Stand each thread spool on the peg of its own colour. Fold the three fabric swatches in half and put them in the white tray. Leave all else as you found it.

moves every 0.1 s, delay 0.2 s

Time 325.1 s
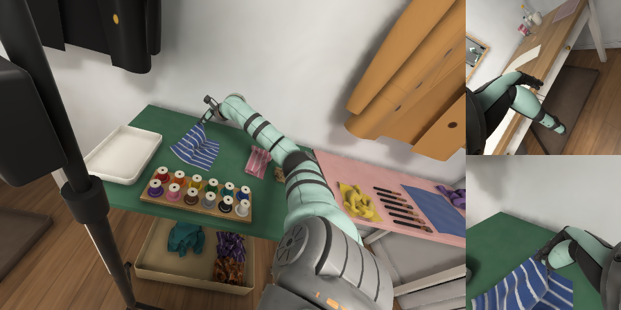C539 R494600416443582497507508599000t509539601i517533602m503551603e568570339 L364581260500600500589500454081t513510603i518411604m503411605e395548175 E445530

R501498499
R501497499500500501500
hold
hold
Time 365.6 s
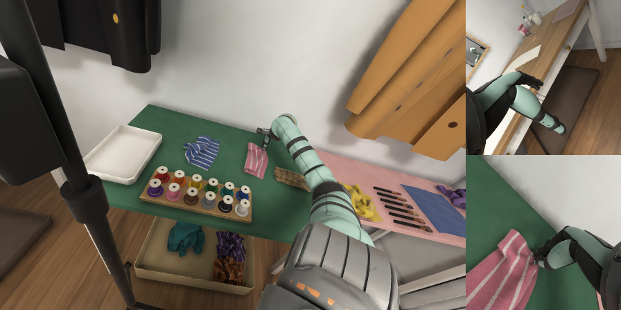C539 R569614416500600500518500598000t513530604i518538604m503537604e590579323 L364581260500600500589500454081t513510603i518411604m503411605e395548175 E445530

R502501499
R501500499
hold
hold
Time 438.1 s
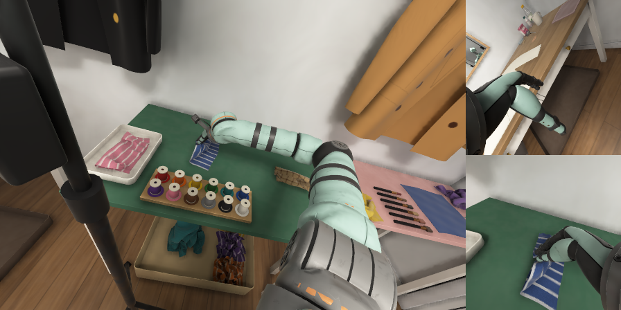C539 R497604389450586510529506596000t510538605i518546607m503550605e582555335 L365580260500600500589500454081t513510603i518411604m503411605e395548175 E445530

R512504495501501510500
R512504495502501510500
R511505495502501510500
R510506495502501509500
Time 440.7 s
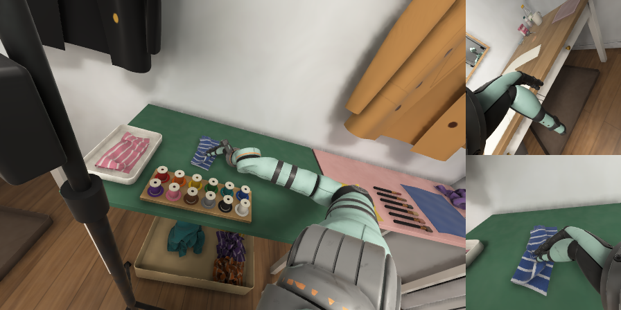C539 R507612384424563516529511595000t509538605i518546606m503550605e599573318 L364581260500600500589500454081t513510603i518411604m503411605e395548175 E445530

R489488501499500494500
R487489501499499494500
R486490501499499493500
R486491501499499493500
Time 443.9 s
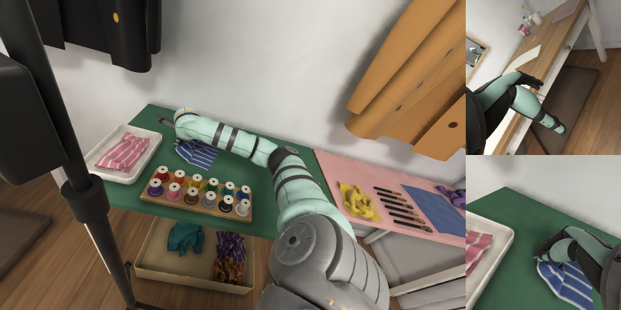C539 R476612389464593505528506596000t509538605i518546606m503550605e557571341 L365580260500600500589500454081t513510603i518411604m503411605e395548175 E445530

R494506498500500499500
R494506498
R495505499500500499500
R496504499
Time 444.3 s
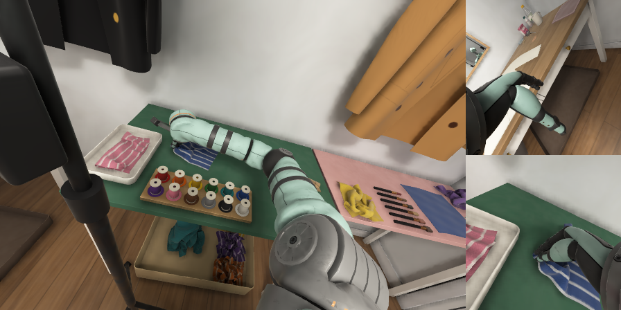C539 R473615388465594504528506596000t509538605i518546606m503550605e554574341 L365580260500600500589500454081t513510603i518411604m503411605e395548175 E445530

R497503498
R498501499
R499500499
hold
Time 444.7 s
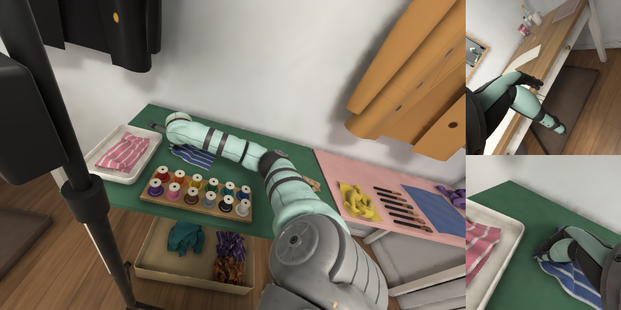C539 R471618388466594504529506596000t509538605i518546606m503550605e552576341 L365580260500600500589500454081t513510603i518411604m503411605e395548175 E445530

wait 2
R501497499
R501496499
R502495499500500501500
R503494498500501503500
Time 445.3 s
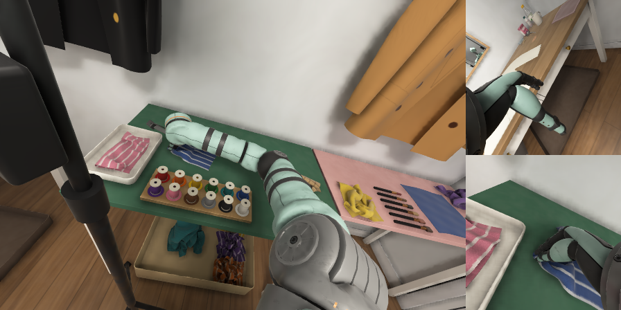C539 R471618388466594504528506596000t509538605i518546606m503550605e552576341 L365580260500600500589500454081t513510603i518411604m503411605e395548175 E445530

R504492498501501504500
R505491498501500504500
R506491498501500504500
R507490498501501505500
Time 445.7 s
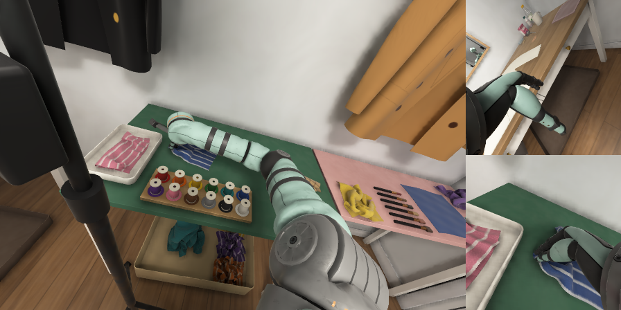C539 R472615388462592505529506595000t509538605i518546606m503550605e555574341 L365580260500600500589500454081t513510603i518411604m503411605e395548175 E445530

R508489498501501506500
R509488498501500506500
R510489498501500506500
R510490497501501506500e514491499
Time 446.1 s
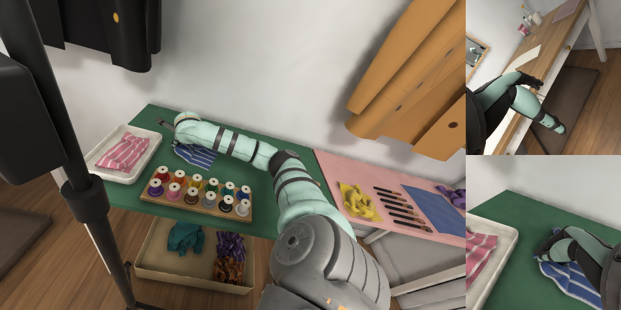C539 R475611388455589507529507595000t509538605i518546606m503550605e562572340 L365580260500600500589500454081t513510603i518411604m503411605e395548175 E445530

R511491497501501507500
R512491498501501507500
R512492498501501506500
R513493497501500506500
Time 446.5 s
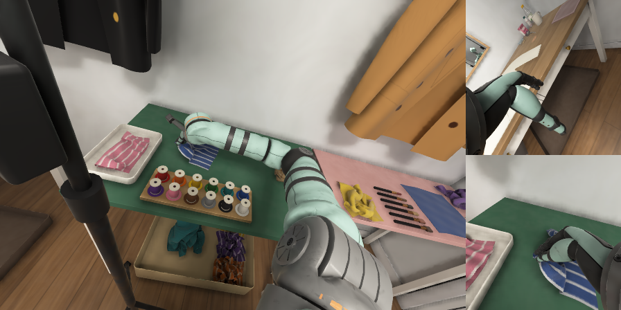C539 R479608387446584509529509595000t509538605i518546606m503550605e569567339 L365580260500600500589500454081t513510603i518411604m503411605e395547175 E445530

R513494497501500506500
R513495498501501506500
R514496497501501506500
R514497497501501506500
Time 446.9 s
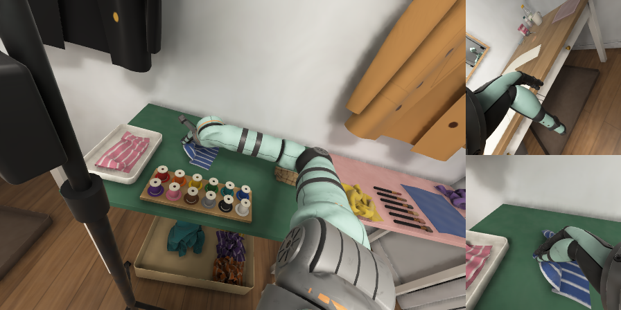C539 R484605386440579510529510595000t509538605i518546606m503550605e575564337 L365580260500600500589500454081t513510603i518411604m503411605e395547175 E445530

R514498497501501507500
R514499497501500506500
R513500496501500506500e513500492
R513501496501501506500e511503492
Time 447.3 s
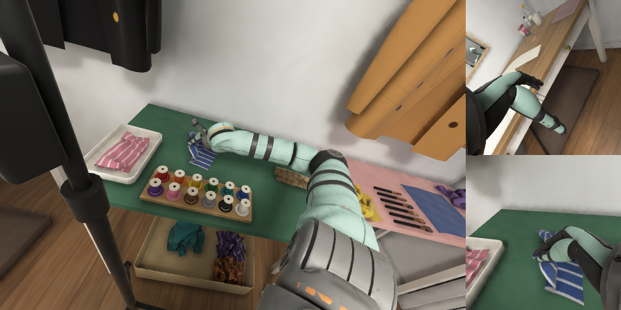C539 R490605385431572512529512595000t509538605i518546606m503550605e585561333 L365580260500600500589500454081t513510603i518411604m503411605e395548175 E445530

R513502496501501506500e512509490
R513503496501501507500e512513489
R512504496501501507500e512518487
R512506497502501506500e510522486
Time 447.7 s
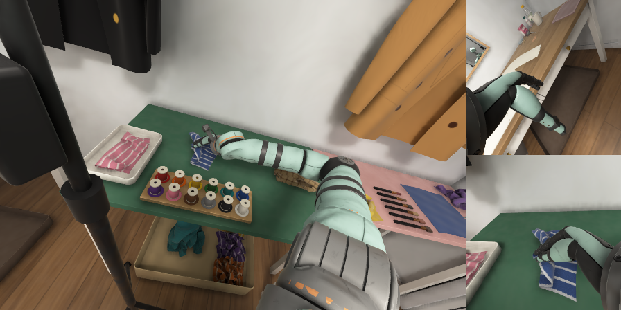C539 R495606384425565514529513595000t509538605i518545606m503550605e591564328 L365580260500600500589500454081t513510603i518411604m503411605e395548175 E445530

R511506497502500506500e509524484
R510507497501500506500e507525484
R509507497501501505500e505520487
R508508497501501504500
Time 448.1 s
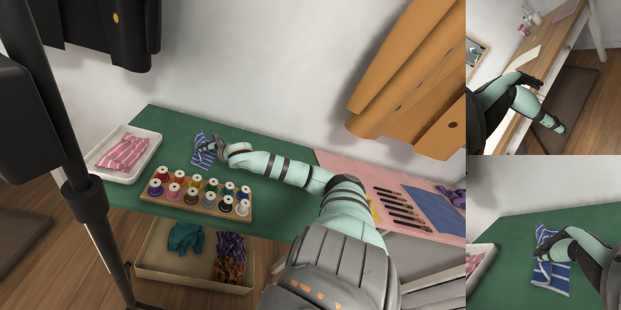C539 R500609383419557516528514595000t509538605i518545606m503550605e596574321 L365580260500600500589500454081t513510603i518411604m503411605e395548175 E445530

R506507497
R505505497
R504503498
R503502498
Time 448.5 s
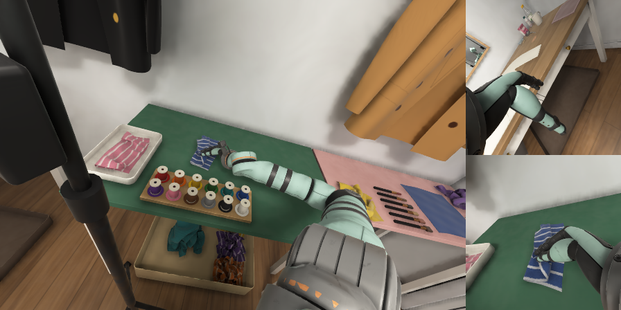C539 R503613383417553517529515595000t509538605i518545606m503550605e598578317 L365580260500600500589500454081t513510603i518411604m503411605e395548175 E445530

R502502498
hold
R501499499
hold
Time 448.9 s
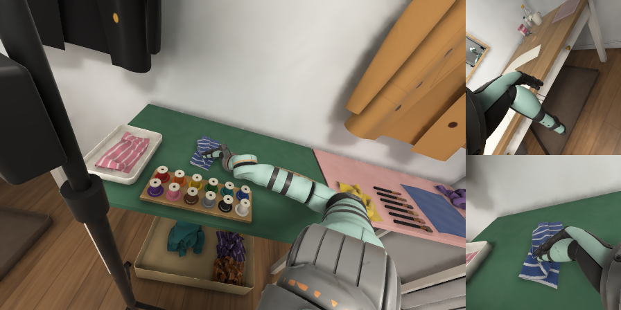C539 R504614382417553517529515595000t509538605i518545606m503550605e598579316 L365580260500600500589500454081t513510603i518411604m503411605e395548175 E445530

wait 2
R501498499
R502497499
R504497498
R505498498500500501500
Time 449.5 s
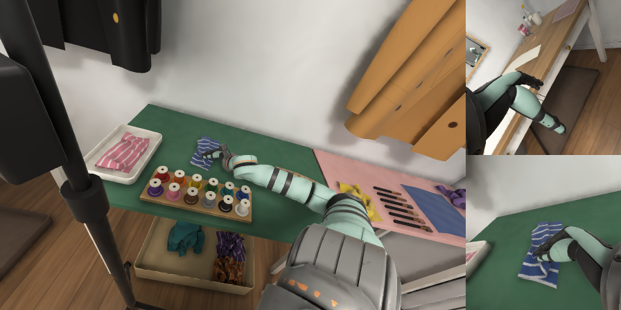C539 R504615382417553517529515595000t509538605i518545606m503550605e598579316 L365580260500600500589500454081t513510603i518411604m503411605e395548175 E445530

R506498498
R507498497499499501500
R508498497
R510499498500499501500
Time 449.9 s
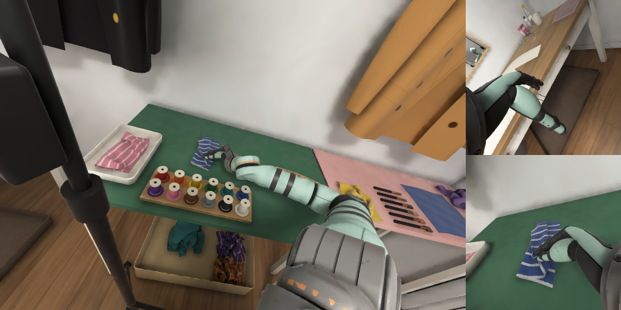C539 R507614382416552516528515595000t509538605i518545606m503550605e600578314 L365580260500600500589500454081t513510603i518411604m503411605e395548175 E445530

R510499498500499502500
R509500497
R508501497499500501500
R508502497499499501500
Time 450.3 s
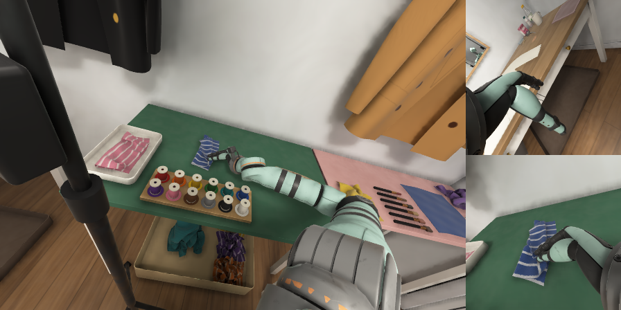C539 R511615381415551515526517595000t509538605i518545606m503550605e603576312 L365580260500600500589500454081t513510603i518411604m503411605e395548175 E445530

R506501498
R504500498
R503500499
R502500499
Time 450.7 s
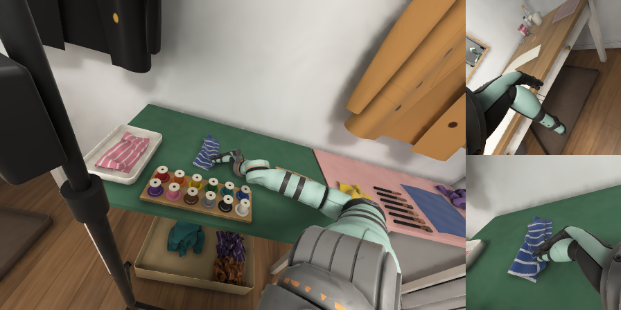C539 R513616380415550513525518595000t509538605i518545606m503550605e604576310 L364580260500600500589500454081t513510603i518411604m503411605e395548175 E445530

R501499499500500501500
hold
hold
R500497499500500499500
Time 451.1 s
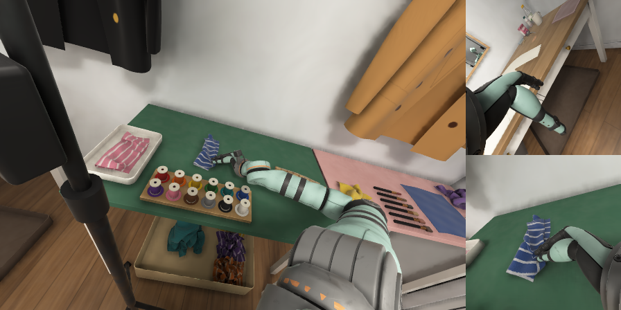C539 R514617380414550513525518595000t509538605i518545606m503550605e605576310 L364580260500600500589500454081t513510603i518411604m503411605e395548175 E445530

R500496499
R499495499500500498500
R497494500500499497500
R496492500500499497500e496488511
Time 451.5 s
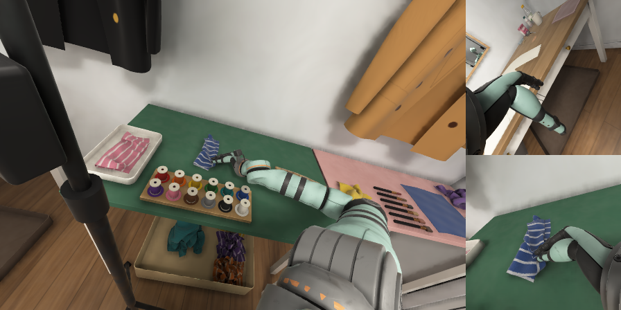C539 R514616380415550513525518595000t509538605i518545606m503550605e605575310 L364580260500600500589500454081t513510603i518411604m503411605e395548175 E445530

R496491500500500496500e496485512
R495489500500500495500e495486512
R494488501500499495500
R492487501500499494500
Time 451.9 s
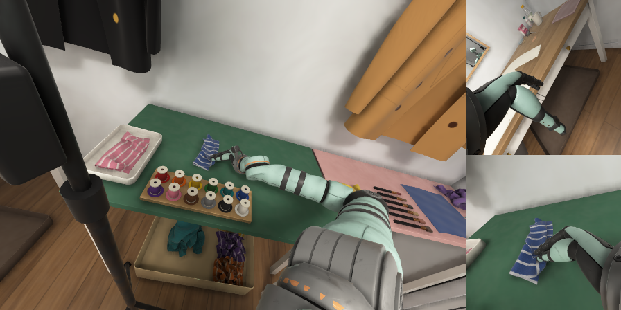C539 R512614381417555513526517595000t509538605i518545606m503550605e604570314 L364580260500600500589500454081t513510603i518411604m503411605e395548175 E445530

R491486501499499492500
R489485502499499492500
R487485502500499492500
R486486502500499491500
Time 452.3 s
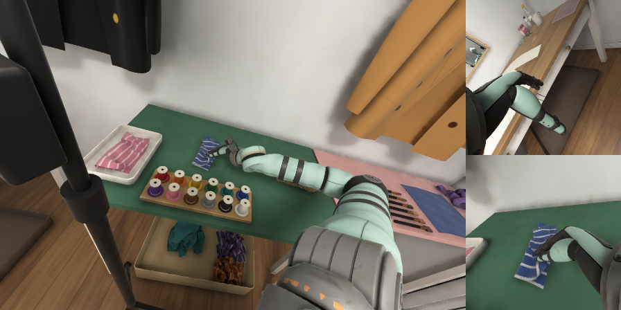C539 R508609382424564511526515595000t509538605i518545606m503550605e599560322 L364581260500600500589500454081t513510603i518411604m503411605e395548175 E445530

R485488502499498491500e477470520
R484489502499498491500e473469520
R483490502500499491500e472469518
R483492502500499492500e468471517
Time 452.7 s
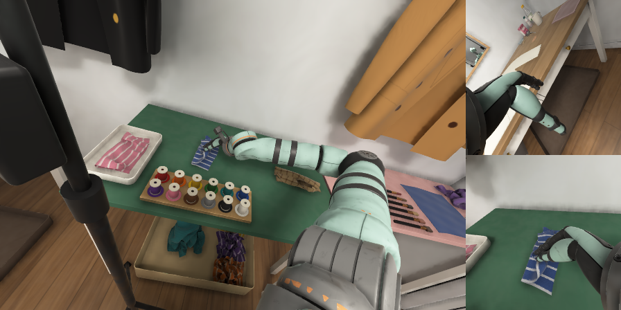C539 R503605383432572509526513596000t509538605i518545606m503550605e593551328 L364581260500600500589500454081t513510603i518411604m503411605e395548175 E445530

R484493503500499492500e474485514
R485493503500500491500e482509512
R484495502499499491500
R482498501499498491500
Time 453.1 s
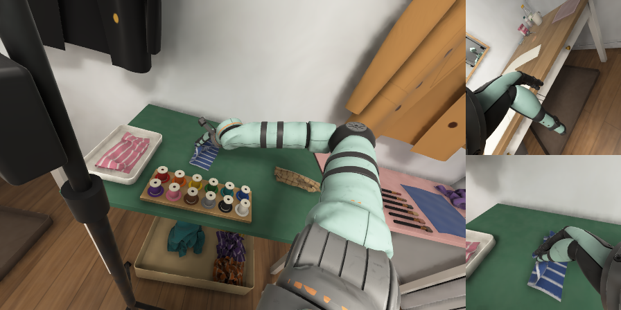C539 R495602385443582508526509596000t509538605i518545606m503550605e580542336 L365581260500600500589500454081t513510603i518411604m503411605e395548175 E445530

R481499501499498491500
R481501501500499492500
R482502500500499492500
R483503500500499491500
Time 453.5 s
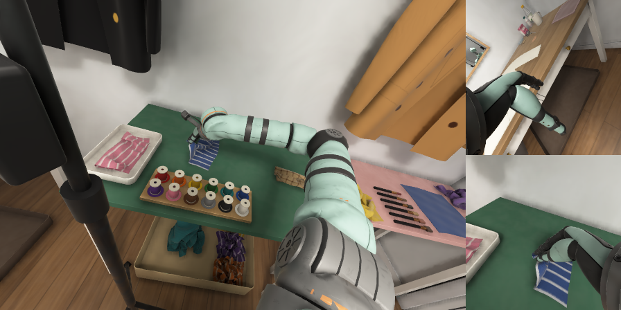C539 R487603386455589505525507596000t509538605i518545606m503550605e571554340 L365580260500600500589500454081t513510603i518411604m503411605e395548175 E445530

R483504501500499491500
R484506501500499492500
R485508500499499492500
R486509500499499492500
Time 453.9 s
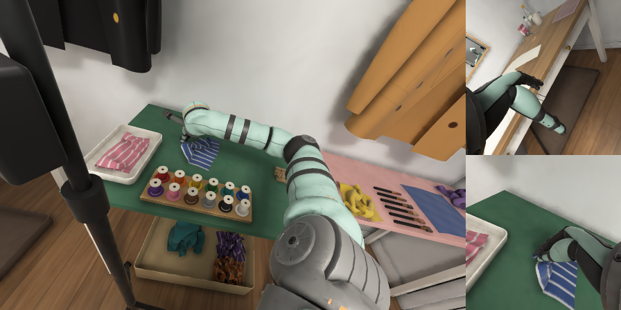C539 R480605387467594504525505597000t509538605i518545606m503550605e560563343 L365580260500600500589500454081t513510603i518411604m503411605e395548175 E445530

R487509500500499492500
R489510500500499492500
R490510499500499492500
R492509499500499493500
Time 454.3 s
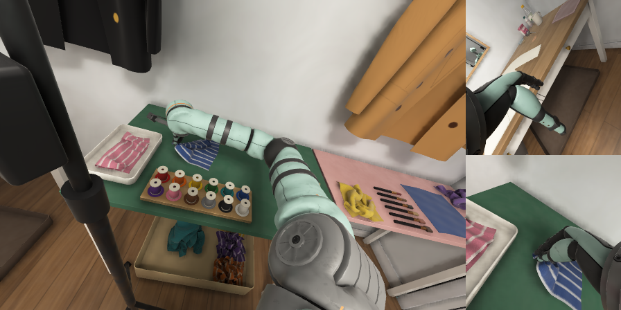C539 R474610387478598502524503597000t509538605i518545606m503551605e552567343 L365580260500600500589500454081t513510603i518411604m503411605e395548175 E445530

R494508499500499495500
R495507499500499497500
R496506499500500498500
R497505499
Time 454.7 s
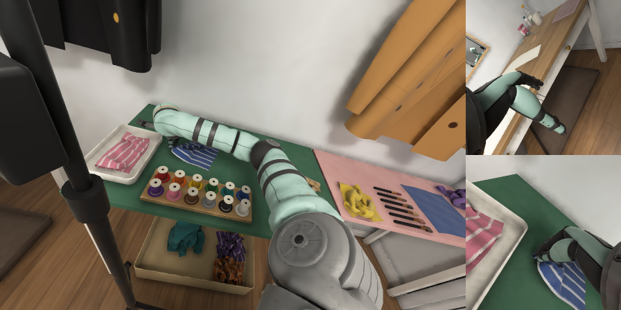C539 R471615387489599501522501597000t509538605i518545606m503551605e544570343 L365580260500600500589500454081t513510603i518411604m503411605e395548175 E445530

R498503499
R499501499
R500500499
R500499499
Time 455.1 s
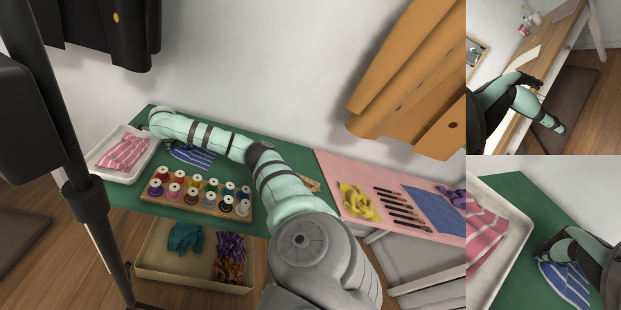C539 R469618388491600501522501597000t509538605i518545606m503551605e541572343 L365580260500600500589500454081t513510603i518411604m503411605e395548175 E445530

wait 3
R501499499
hold
R500500499
hold
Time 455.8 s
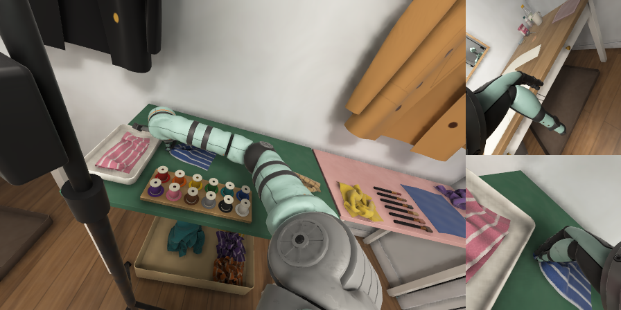C539 R469618388490600501522501597000t509538605i518545606m503551605e541572343 L365580260500600500589500454081t513510603i518411604m503411605e395548175 E445530

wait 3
Rt506519492i498485494m501495498
Rt505501499i499500499m500504500
Rt504479501i500515500m500513500
Rt505474500i500523499m500516500
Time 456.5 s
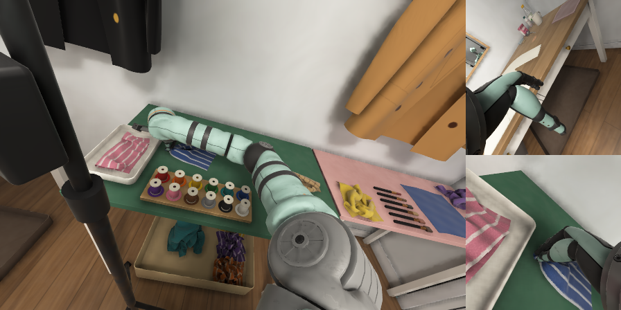C539 R469619388490600501522501597000t508538605i518545606m503551605e541572343 L365580260500600500589500454081t513510603i518411604m503411605e395548175 E445530

Rt505473499i500524498m500515500
Rt501482498i499520497m500511500
Rt500492499i499510498m500508500
Ri500501500
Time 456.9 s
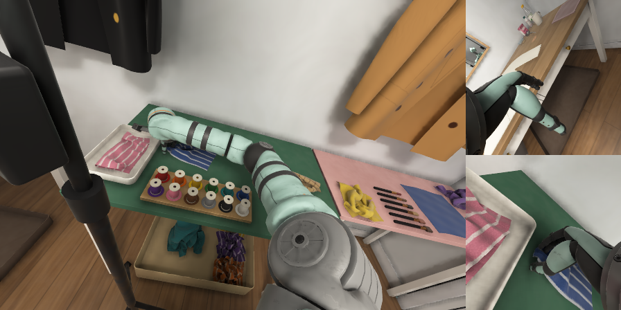C539 R469619388490600501522501597039t513514605i518566605m503566605e541572343 L365580260500600500589500454081t513510603i518411604m503411605e395548175 E445530

Rt500500501i500497502m500504501
Rm500502501
R501499499i500497501
Rm500501501
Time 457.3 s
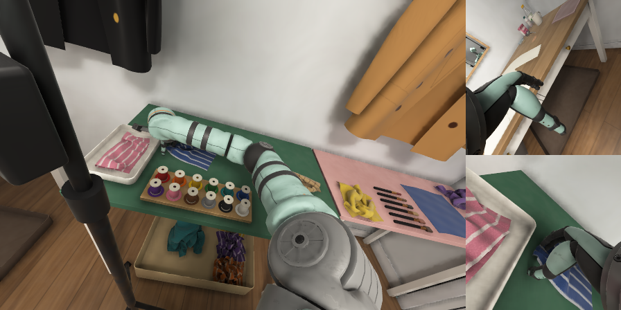C539 R469619388490600501522501597049t513509604i517571605m503571605e541572343 L365580260500600500589500454081t513510603i518411604m503411605e395548175 E445530

Rm500500501
R501500499
hold
Rm500500501
Rm500499501
hold
Rm500499500
hold
R500500499m500498500
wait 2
Rm499498500
hold
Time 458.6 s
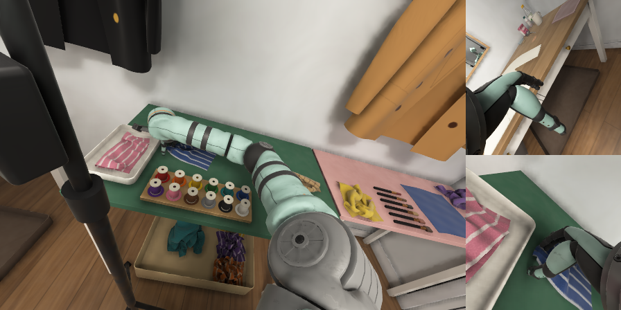C539 R469619388491600502522500597047t513510605i517568606m503570605e541572343 L365580260500600500589500454081t513510603i518411604m503411605e395548175 E445530

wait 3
R501497499m500497500
R501496499
R501493499m500499500
R502489500500499501500m500501500
R503485501
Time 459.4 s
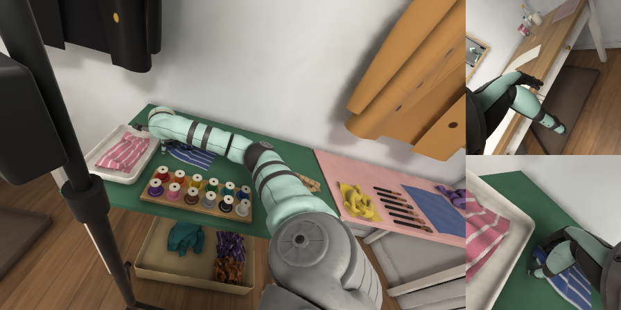C539 R469618388491600501522501597045t513510605i517568606m503567605e541572343 L365580260500600500589500454081t513510603i518411604m503411605e395548175 E445530

R504483502
R505481506
R507480509501499500500
R510481513501499501500
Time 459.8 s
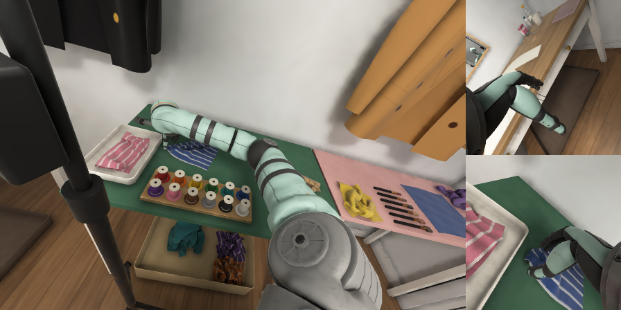C539 R470611390490599501521501598046t513510605i517568606m503568605e543569344 L365580260500600500589500454081t513510603i518411604m503411605e395548175 E445530

R513484516500499501500
R514487518
R515490519500499501500
R516492520
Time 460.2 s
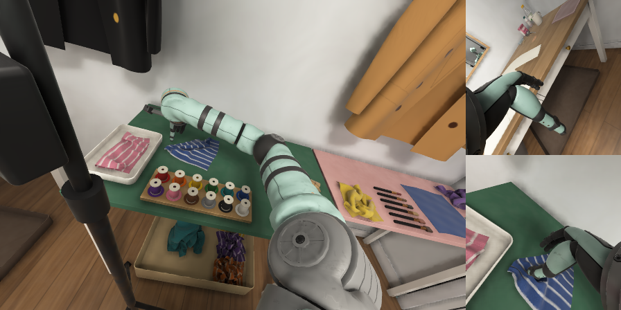C539 R475605397489599501520501598046t513510605i517568606m503568605e546565344 L365580260500600500589500454081t513510603i518411604m503411605e395548175 E445530

R516493520501499500500
R515496519501499500500
R515497517501499501500
R513498515
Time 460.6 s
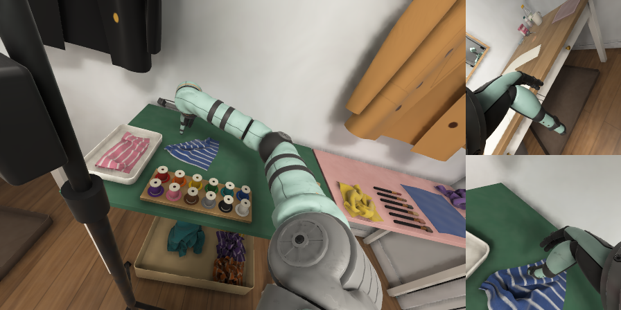C539 R481602405488599501518501598046t513510605i517568606m503568605e548563345 L365580260500600500589500454081t513510603i518411604m503411605e395548175 E445530

R511499512
R509499509500499500500
R507499507
R505499505
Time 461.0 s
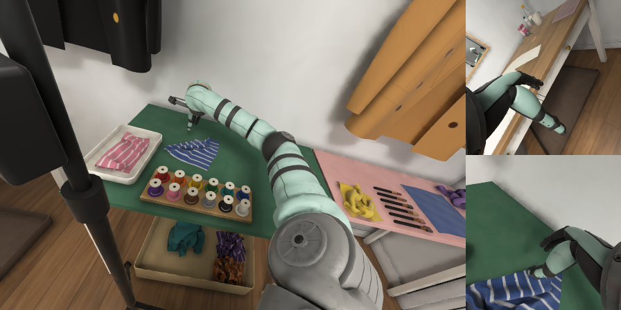C539 R487603412487599501517501599046t513510605i517568606m503568605e551562344 L365580260500600500589500454081t513510603i518411604m503411605e395548175 E445530

R503498502
R502498500
hold
hold
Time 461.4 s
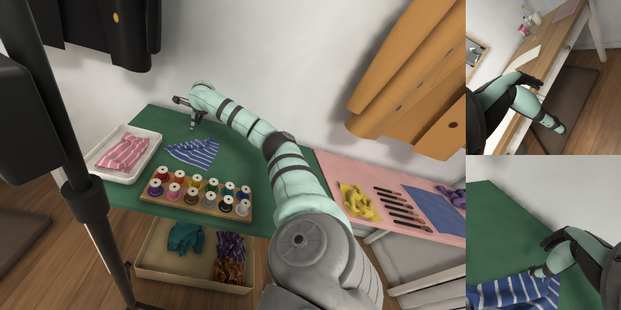C539 R488603414487599501517501599046t513510605i517568606m503568605e551562344 L365580260500600500589500454081t513510603i518411604m503411605e395548175 E445530

hold
R501498498500501500500m500499500
R501499498500502500500t500506499i500496499m500498499
R501500498500503500500t500502500i500498500m500497500
R502501497500505499500t500504500i500497500
R503502497500507499500t500511498i500493499m500495499
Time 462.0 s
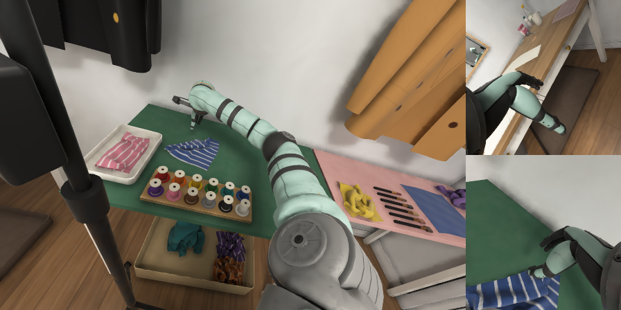C539 R488603414487599501518501598045t513510605i517568605m503567605e551562344 L365580260500600500589500454081t513510603i518411604m503411605e395548175 E445530

R503503497500508499500t500503500i500498500m500499500
R503504496499509498500t500499500i500501500
R503505495499511498500
R504506496499512498500
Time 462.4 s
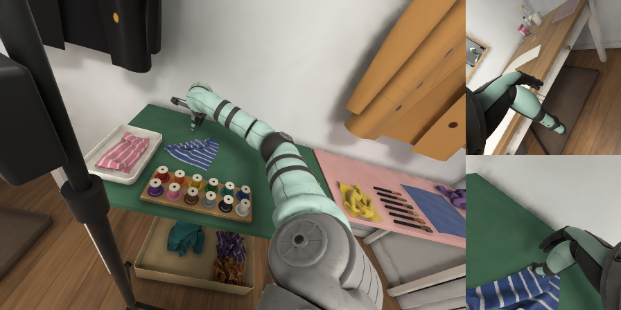C539 R490605413489599502530501596032t513518604i517562605m503564605e548564344 L365580260500600500589500454081t513510603i518411604m503411605e395548175 E445530

R504507496499513498500
R503507496499513497500
R503507496499513497500
R503507496500513498500
